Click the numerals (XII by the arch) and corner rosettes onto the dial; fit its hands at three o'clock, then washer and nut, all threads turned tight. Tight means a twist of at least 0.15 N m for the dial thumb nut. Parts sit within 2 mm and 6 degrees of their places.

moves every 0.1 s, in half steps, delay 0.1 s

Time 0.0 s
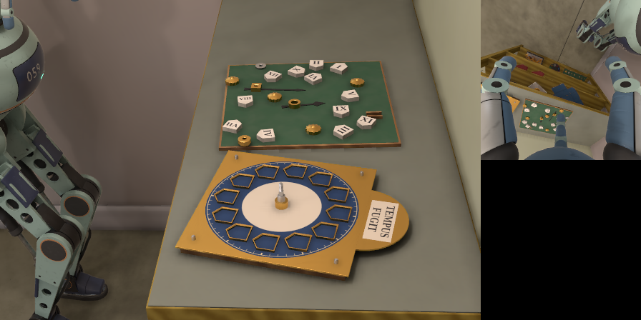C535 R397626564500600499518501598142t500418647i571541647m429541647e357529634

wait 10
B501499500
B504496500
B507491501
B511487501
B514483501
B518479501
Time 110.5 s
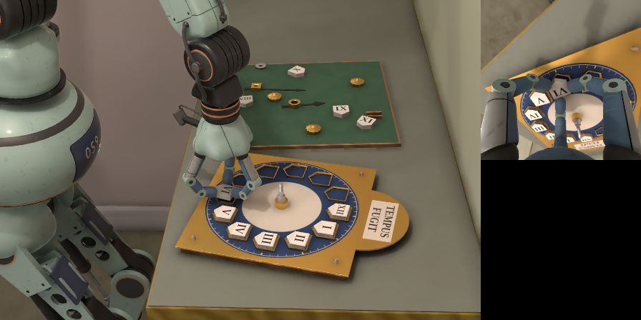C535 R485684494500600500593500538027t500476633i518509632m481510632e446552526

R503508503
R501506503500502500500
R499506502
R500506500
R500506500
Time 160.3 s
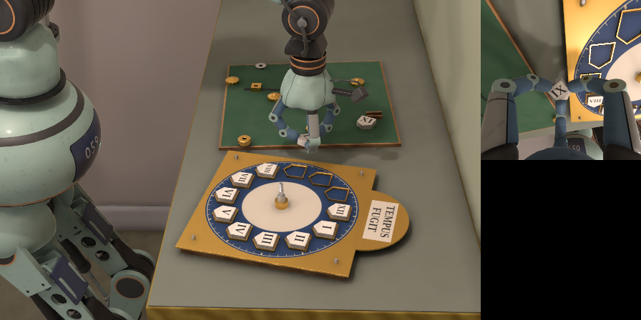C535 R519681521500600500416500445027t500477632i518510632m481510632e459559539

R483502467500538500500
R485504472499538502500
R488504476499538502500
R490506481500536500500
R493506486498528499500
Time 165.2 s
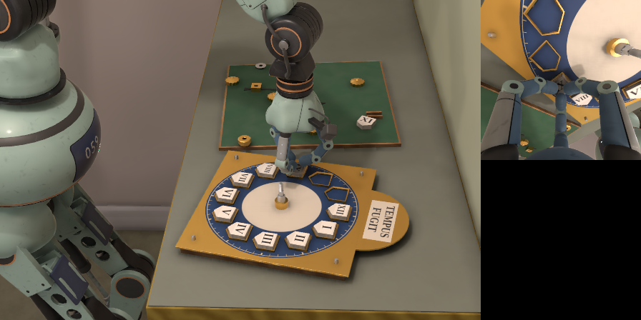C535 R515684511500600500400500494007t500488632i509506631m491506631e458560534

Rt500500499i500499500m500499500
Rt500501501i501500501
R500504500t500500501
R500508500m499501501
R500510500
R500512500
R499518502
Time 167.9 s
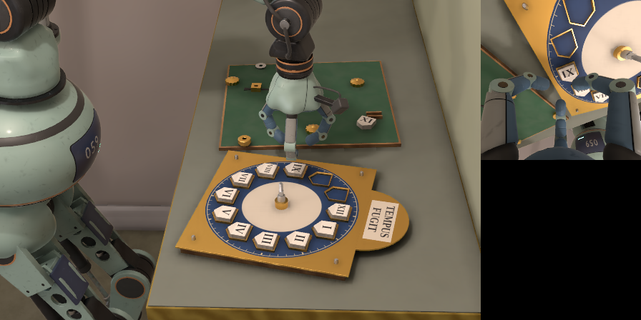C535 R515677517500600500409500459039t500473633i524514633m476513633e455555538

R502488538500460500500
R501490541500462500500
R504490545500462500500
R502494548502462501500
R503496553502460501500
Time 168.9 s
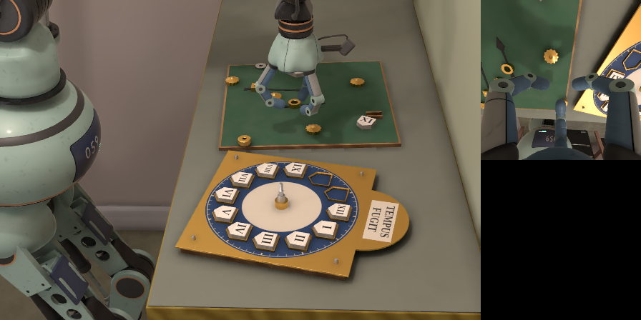C535 R517673544500600499461499408039t500473633i524514633m476513633e454551552

R505504569502462501500
R505506569501462498500
R505506569501462498500
R505504569502462501500
R505506569502460501500
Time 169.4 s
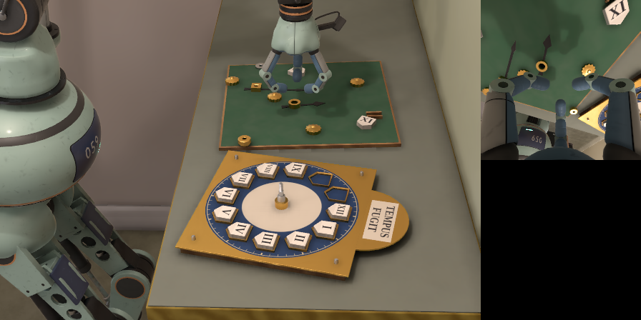C535 R518674563500600499496499400039t500473633i524514633m476513633e455552560

R505508569500460500500
R504508566500462500500
R504508564502462501500
R504508560503462499500
R504508555503460499500
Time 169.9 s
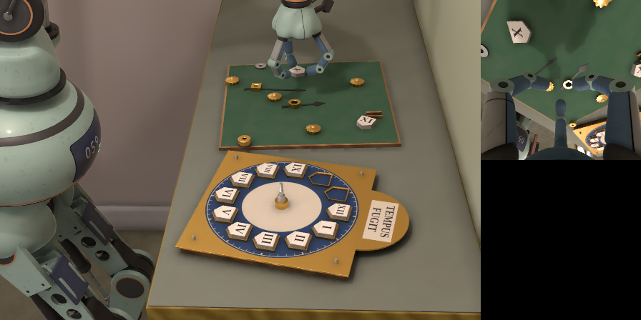C535 R519676581500600500532500405039t500473633i524514633m476513633e457555568

R503508551500462500500
R503508546500462500500
R503508542502462501500
R502508538502462501500
R504508534500462500500
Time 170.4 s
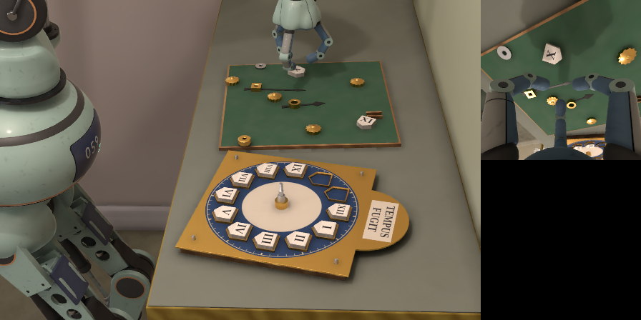C535 R520678594500600500564500423039t500473633i524514633m476513633e459558574

R503508531500460500500
R502508527502462501500
R500508522503462499500
R500506515501466498500
R502504512500472500500
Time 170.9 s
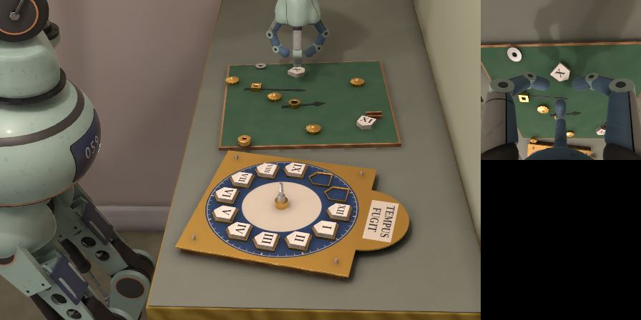C535 R520680602500600500587500451039t500473633i524514633m476513633e460561577

R501504509500480500500
R500504506500488500500
hold
hold
hold
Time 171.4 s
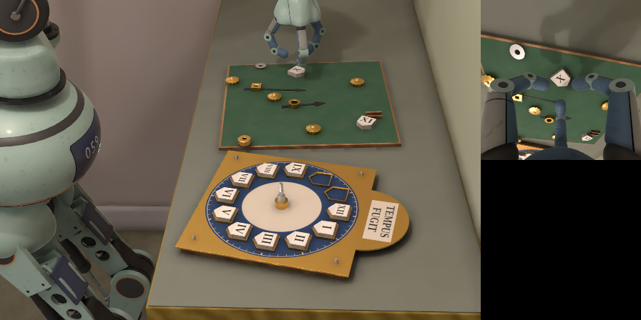C535 R521681603500600500593500463039t500473633i524514633m476513633e461561578

hold
R500502500
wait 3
R500508500
R500516500
R499524502500502500500
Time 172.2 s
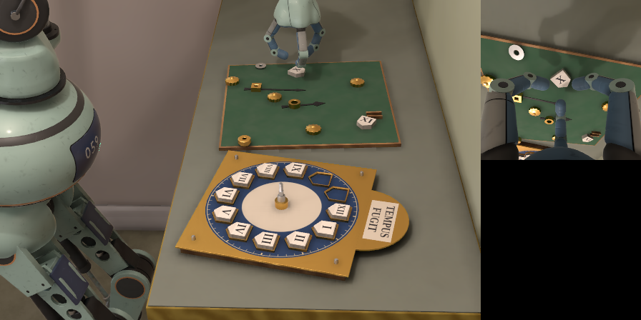C535 R520683603500600500593500463039t500473633i524514633m476513633e461562579

R499526502
R499526502500502500500
R502524501
R500516500500502500500
R498510499
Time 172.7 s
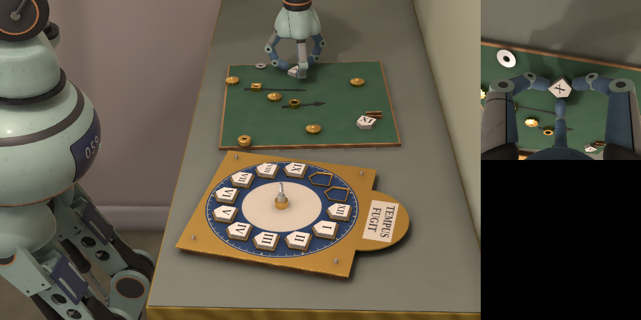C535 R521689604500600500592500461039t500473633i524514633m476513633e464566580

hold
hold
Rt500505500i496498500m505498500
hold
Rt500504500i496498500m505497500
Rt500503500i496497500m505497500
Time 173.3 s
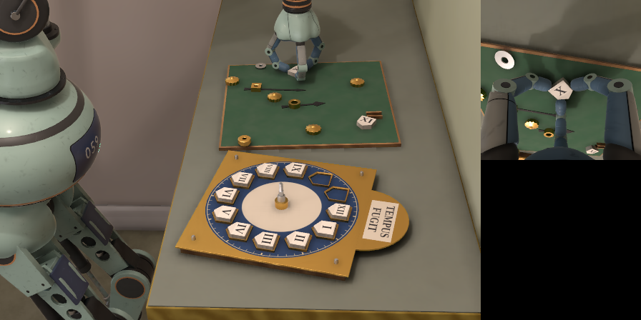C535 R520689604500600500592500461031t500477633i521512633m480512633e464566580

Rt500499500i499499500m501499499
Rt500501498i495497497m505497496
Rt500505496i491495494m509495493
Rt500507496i489495493m511494493
Rt500506497i492496495m508496495
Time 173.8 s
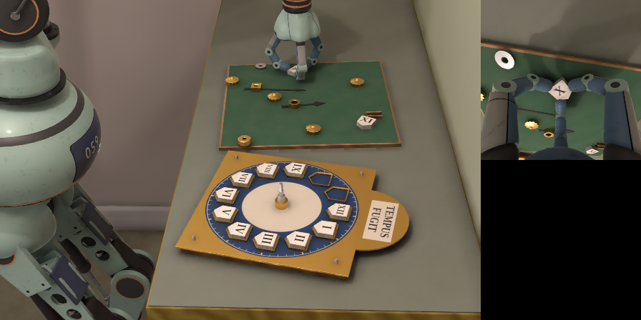C535 R520689604500600500592500461028t500477632i519510632m482510632e464566580

R500496500t500504498i494497497m507496497
R500492500
R500488500
R500484500
R500482500
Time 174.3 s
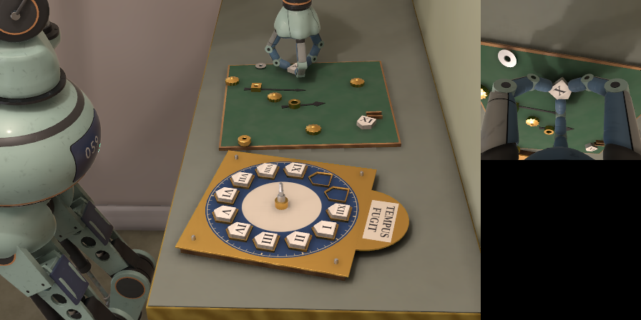C535 R520687604500600500592500461028t500477632i519510632m482510632e463565579

R500482500
R502486501
R502490501
hold
hold
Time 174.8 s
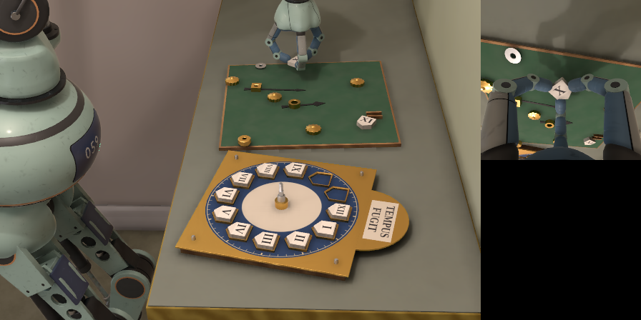C535 R521684604500600500592500461028t500477632i519510632m482510632e462563579

hold
R499500497500506500500
R500498496500514500500
R499498491500524500500
R501498487500532500500
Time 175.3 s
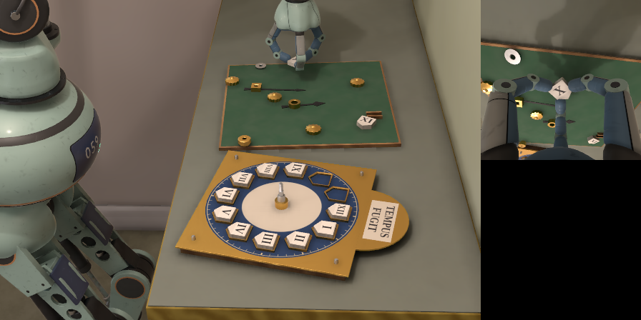C535 R520683603500600500588500452028t500477632i519510632m482510632e462563578

R501498481500538500500
R502496475500540500500
R501496470500538500500
R501496466500538500500
R502496462498538499500
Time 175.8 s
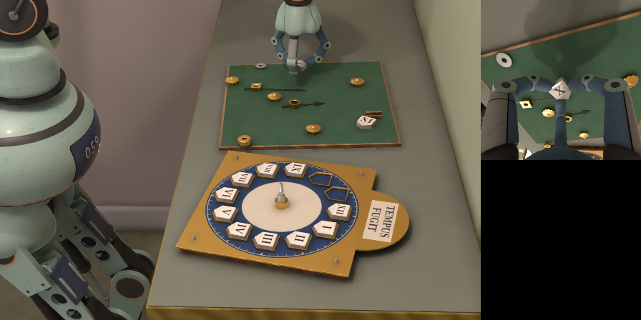C535 R521683596500600500565500424028t500477632i519510632m482510632e461561575

R503496456498540499500
R502496451500538500500
R503496445500538500500
R502496441500540500500
R502496436499540502500t500505497m506495497
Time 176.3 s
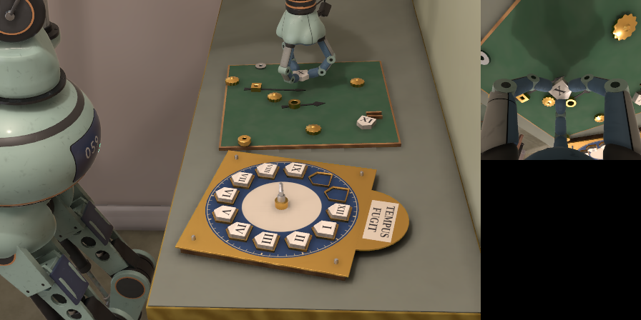C535 R522682582500600500533500406028t500477632i519510632m482510632e461559568

R502496432497538501500
R503496428498538499500
R505496424500538500500
R503496422500538500500
R503496422498538499500
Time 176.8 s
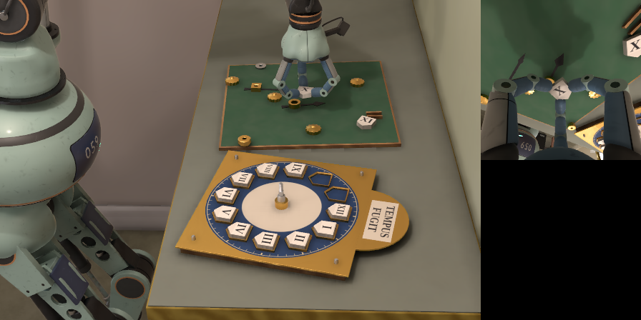C535 R522681562500600500497500400028t500477632i519510632m481510632e461558558

R503498423498540499500
R503498423500540500500
R503498423499538502500
R505498422497538501500
R505500424498538499500
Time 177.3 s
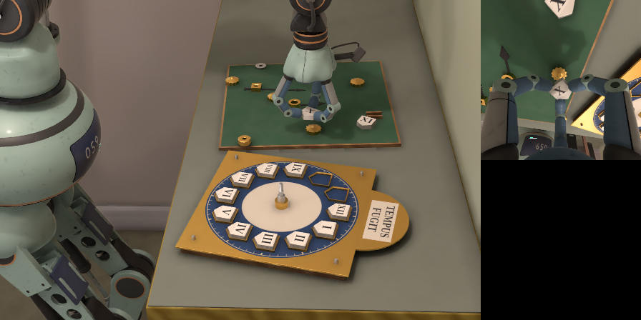C535 R523680541500600500461500408028t500477632i519510632m481510632e461559549

R504500426498538499500
R502500430500538500500
R503502434500538500500
R503502439498538499500
R502502447498538499500
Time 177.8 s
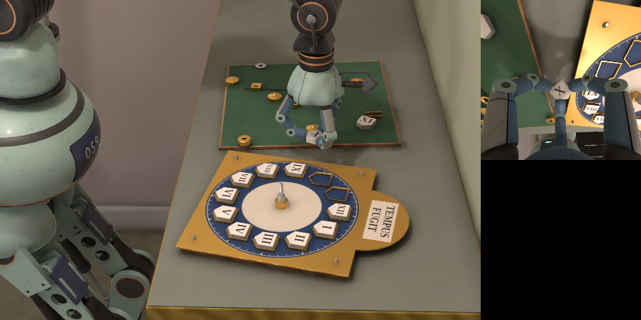C535 R524680522500600500431500428028t500477632i519510632m481510632e461561540

R503502449498540499500
R502504453499540502500
R502504458500538500500
R503504467498538499500
R501504470498538499500
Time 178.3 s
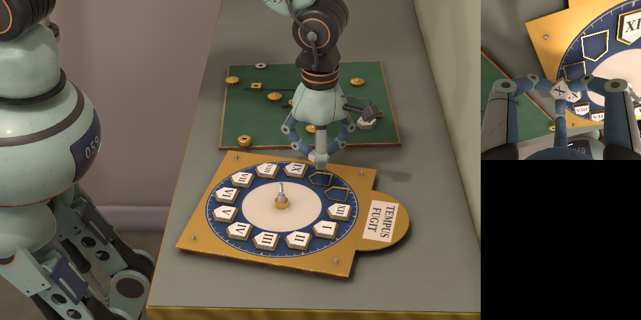C535 R525681510500600500409500458028t500477632i519510632m481510632e462564534

R502506475500538500500m507495496
R500506478500538500500i494496497
R500506485500534500500
R502504490500528500500
R500506494500518500500
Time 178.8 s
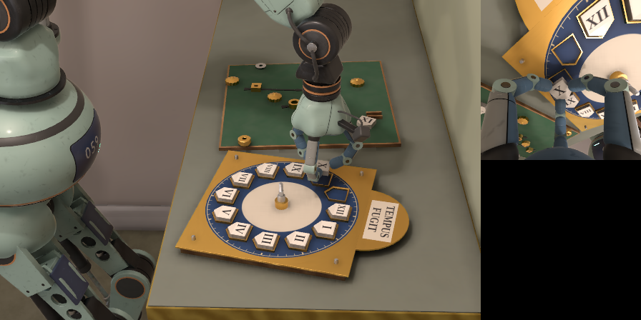C535 R525682505500600500401500488028t500477632i519510632m482510632e463566531

R499506497500508500500
R500504500
R500504500
hold
hold
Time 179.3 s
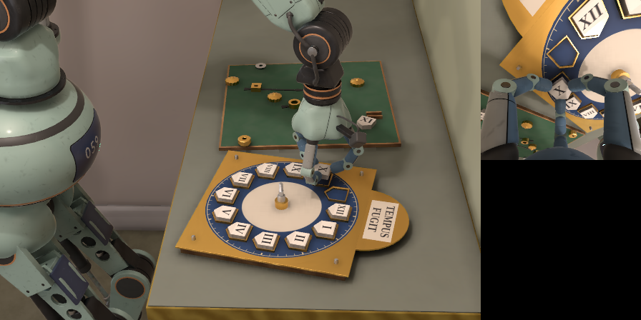C535 R525684504500600500400500493028t500477632i519510632m482510632e463567531

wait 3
R500502500
R500506500
R500508500i495497497m506495496
R500508500
R500506500
R499506502
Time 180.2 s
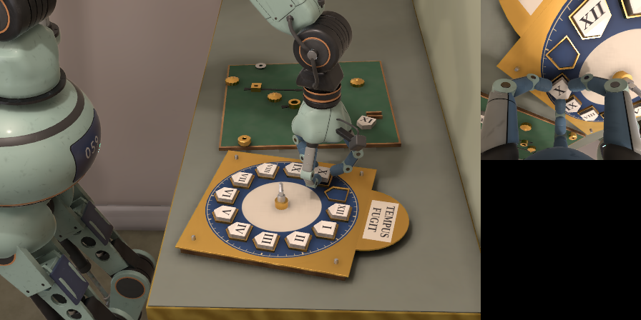C535 R525685504500600500400500493028t500477632i519510632m481510632e464568530

hold
R500504500t500504497i496498498m504497497
Rt500501499i499499499m502499499
Rt500499500i501501500m499500500
Rt500497500i502501500m497501500
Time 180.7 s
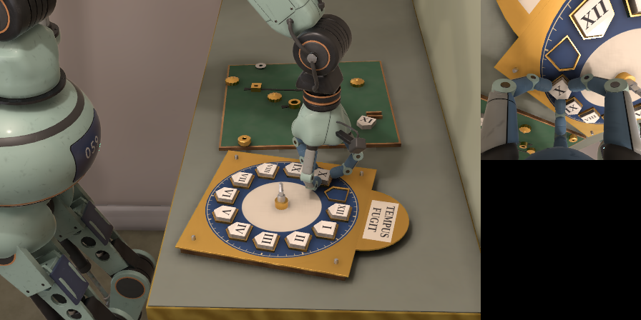C535 R525686504500600500400500493029t500476632i520510632m481510632e464568530

Ri502501500m498501500
hold
Rt500500501i501501500m498502500
Ri500501500m499502500
Rt500501500i500502500
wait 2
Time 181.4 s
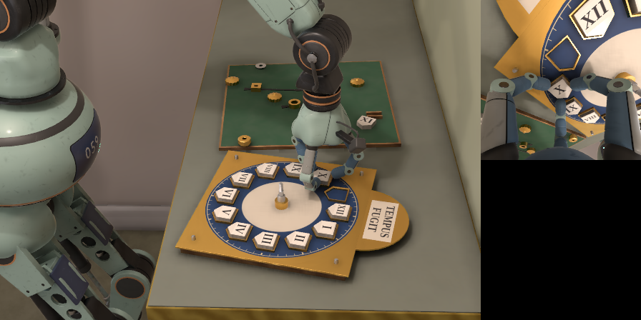C535 R525686504500600500400500493035t500474633i522512632m478512632e464568530

R500494500
R500488500
R500486500
R501490498
R501494498
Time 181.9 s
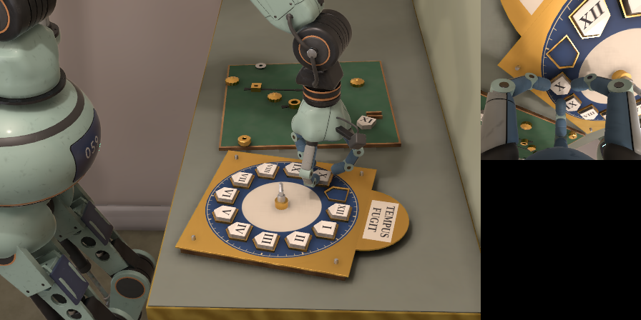C535 R525684504500600500400500493035t500474632i522513632m478513632e463567531

hold
hold
Rt500506500i495497500m505497500
Rt500512500i490494500m510494500
Rt500511500i490494500m510494500
Rt500499499i499499499m502499499
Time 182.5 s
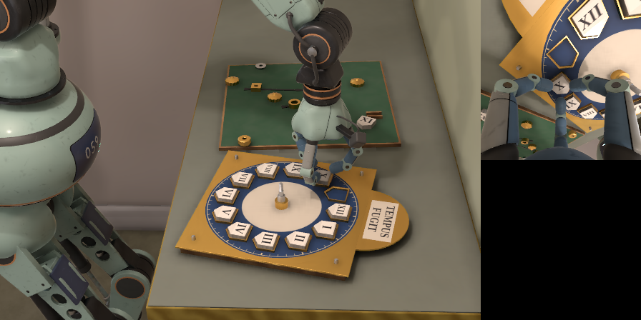C535 R525684504500600500400500493020t500483633i516509633m484509633e463567531

Rt500502498i496497497m505497497
Rt500502500i497498500m503499500
Rt500503501
Ri501501501m499501501
Rt500502499i497498498m504497498
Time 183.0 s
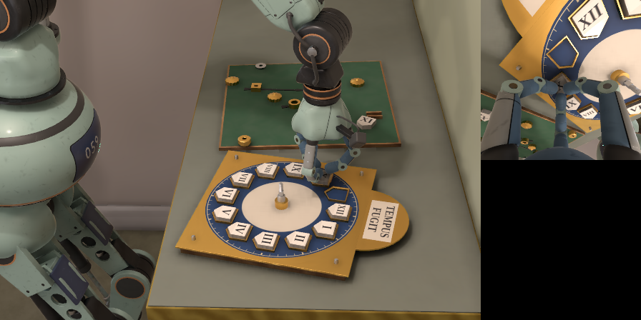C535 R525684504500600500400500493010t500486632i511506632m489507632e463567531

Rt500502500i499500500m500499500
Rt500502499i496498498m503498498
R500504500t500505497i493496496m506497496
R500508500t500500501i501501501m499501501
R500510500
R500512500
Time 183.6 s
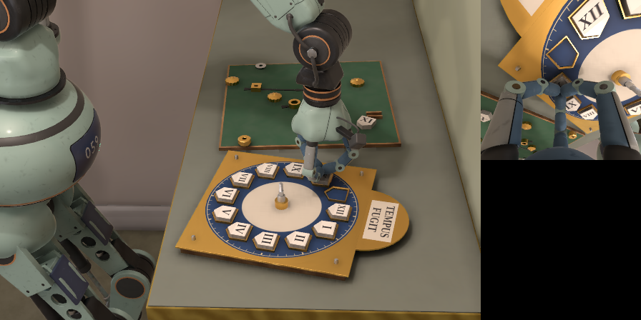C535 R525685504500600500400500493002t500490631i507504630m492504630e463567530

R500516500
R500524500
R497530501i502500502
R497536501t500498502i502500502m498500502
R497540501t500500501i499498500m502499500
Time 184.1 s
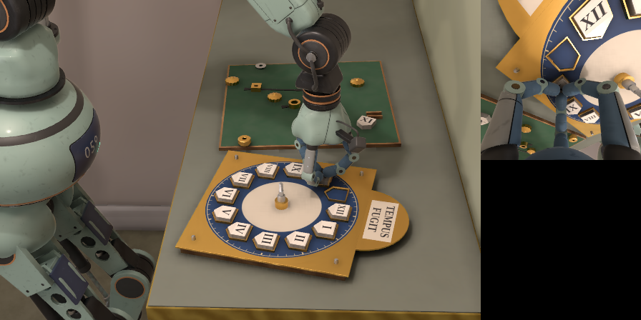C535 R525686504501600500400501493006t500489630i509506630m491506630e464568530

R497542501t500503499i495496498m505497498
Rt500506498i492494496m508495496
R497540501t500505500
Ri494496499m506496499
hold
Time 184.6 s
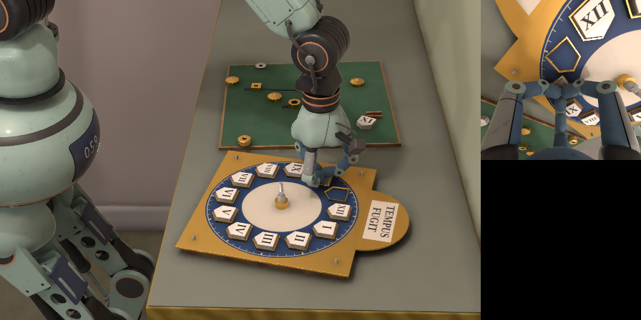C535 R525687504502600500400502493001t500492626i508504626m492504626e465569530

R497534501t500502502
R497528501t500500503i497498502m503499502
R499520502t500495505i502501505m498502505
R499510502t500492506i505503506m494504506
R499498502t500494506m495504506
R501486503499494502500t500498503i501501503m499502503
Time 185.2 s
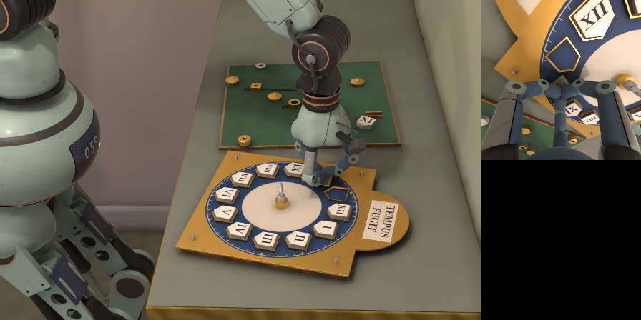C535 R525686504501600500400501493003t500490628i508504628m491504628e464568530

R501478503499486502500t500503500i496498498m505498498
R503472503500476500500t500507496i491495494m510495494
R504474506502468501500m507496495
R504478510502464501500t500497503i503503504m496502504
R506480511500462500500t500496503
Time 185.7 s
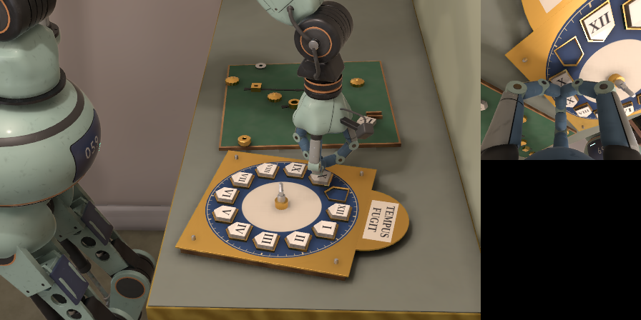C535 R525680505500600500404500474000t500492630i507503629m494504629e462565532

R507480514500460500500m496502503
R509484515500460500500
R510488517500462500500
R511488520500462500500
R512490524500462500500
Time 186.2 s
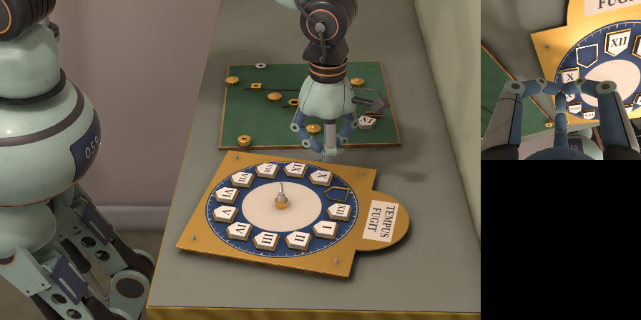C535 R528676510500600500420500440008t500488632i510506633m489506633e462563535

R512492524502462501500
R515494528502460501500
R517496528501462498500
R517498533501462498500
R519498533500462500500
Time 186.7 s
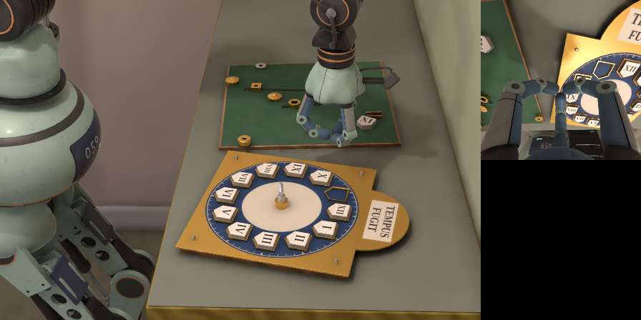C535 R532674517500600500446500416008t500488632i510506633m489506633e463563538

R518500535500462500500
R518502535500460500500
R520502536500460500500
R521502534502462501500
R520504536502462501500
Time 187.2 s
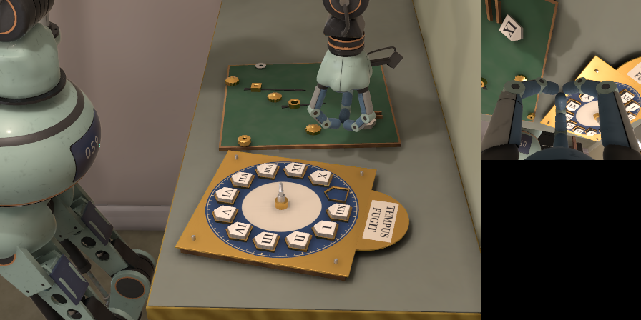C535 R536674526500600499477499403008t500488632i510506633m489506633e465565542

R520504536501462498500
R520506536501462498500
R518506535500462500500
R518508535500460500500
R519506533500462500500
